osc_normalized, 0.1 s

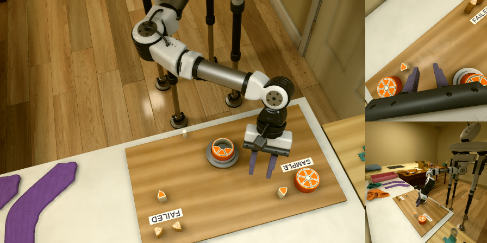R 849 -147 80, 40 -32 -86, -60 -80 2, 34. Camera 1145 -407 963, -50 13 -85, 37 92 -8

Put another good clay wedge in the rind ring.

[0.086, 0.054, -0.006, -0.015, -0.008, -0.100, 0.38]
